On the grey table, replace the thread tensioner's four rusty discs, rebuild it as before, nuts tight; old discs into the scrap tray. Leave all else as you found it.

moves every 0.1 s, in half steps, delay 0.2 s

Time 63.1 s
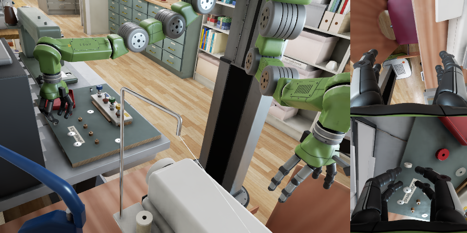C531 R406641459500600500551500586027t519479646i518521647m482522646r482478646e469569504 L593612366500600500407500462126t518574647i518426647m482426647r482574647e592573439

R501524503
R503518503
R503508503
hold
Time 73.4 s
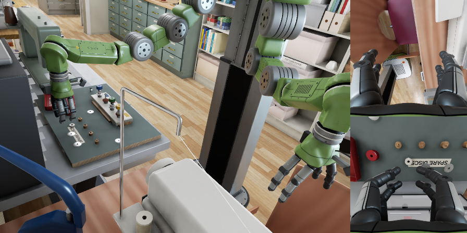C531 R412638458500600500562500421032t519476646i518524647m482524647r482476647e474578505 L593612366500600500407500462126t518574647i518426647m482426647r482574647e592573439

R517476514499528502500t500504499i500493498m500494498r500506498
R530462524499550502500t500501500i500499500m500499500r500501500
R546452534499568504500r500499500
R565450540498576506500
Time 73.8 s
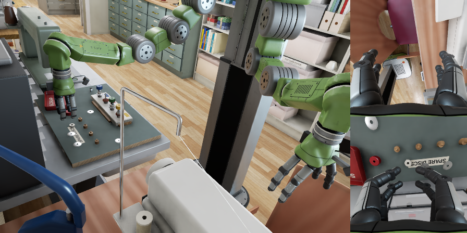C531 R415634460499600499549500413027t519478646i518521646m482522646r482479646e476581506 L593612365500600500407500462126t518574647i518426647m482426647r482574647e592573439

R579454547500578506500
R589466550500578506500
R593478549501578504500
R592488548503578503500
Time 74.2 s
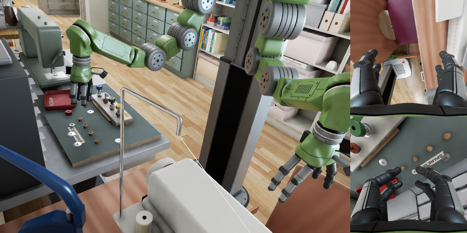C531 R432624470492600500487499401030t519477646i518523647m482523646r482477646e491592515 L593612366500600500407500462126t518574647i518426647m482426647r482574647e592573439

R588494545505578504500
R578502540505578504500
R562506530506574502500
R543508522504556499500
